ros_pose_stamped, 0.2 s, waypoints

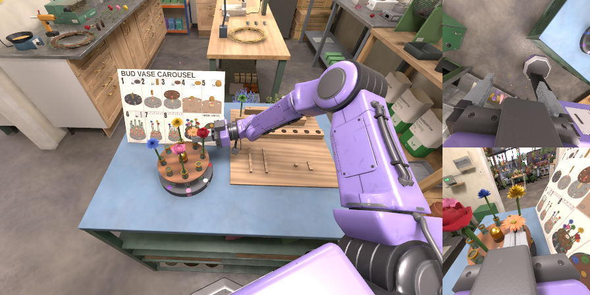R 594 -125 135, 33 93 -18, 94 -34 -4, 5. L 374 453 442, 0 0 -100, 0 -100 0, 94. Base. Head -23 50. Camera 122 -30 636, 60 -25 -76, -38 -92 0
right_pose: {position: {x: 0.5943, y: -0.1245, z: 0.1347}, orientation: {x: -0.637, y: -0.428, z: -0.516, w: 0.381}}
right_gripper: {position: 0.0052}
left_pose: {position: {x: 0.3744, y: 0.4531, z: 0.4425}, orientation: {x: -1.000, y: 0.000, z: 0.000, w: 0.000}}
left_gripper: {position: 0.0940}
base: {forward: 0.0000, left: 0.0000, turn_left: 0.000}
head: {pan: -0.393, tilt: 0.867}

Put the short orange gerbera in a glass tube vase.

right_pose: {position: {x: 0.5946, y: -0.1249, z: 0.1343}, orientation: {x: -0.637, y: -0.428, z: -0.516, w: 0.380}}
right_gripper: {position: 0.0062}
left_pose: {position: {x: 0.3742, y: 0.4529, z: 0.4426}, orientation: {x: -1.000, y: 0.000, z: 0.000, w: 0.000}}
